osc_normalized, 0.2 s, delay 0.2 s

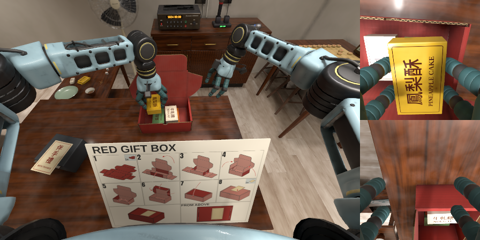R 619 -147 135, -2 31 -95, -100 -6 0, 74, tips 18 -45 131, 19 45 131, -19 45 131, -19 -45 131. L 523 108 138, -1 1 -100, -11 99 1, 49, tips 19 31 131, 19 -35 131, -19 -33 131, -19 32 131. Base. Head 0 53. Camera 129 0 544, 60 0 -80, 0 -100 0

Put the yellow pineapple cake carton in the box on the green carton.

[0.000, 0.000, 0.000, 0.000, 0.000, 0.000, -0.33, 0.000, 0.000, 0.000, 0.000, 0.000, 0.000, 0.000, 0.000, 0.000, 0.000, 0.000, 0.000, 0.014, 0.007, -0.179, 0.000, 0.000, 0.000, 0.39, 0.000, 0.000, 0.000, 0.000, 0.000, 0.000, 0.000, 0.000, 0.000, 0.000, 0.000, 0.000, 0.000, 0.000, 0.000, 0.000, 0.000]
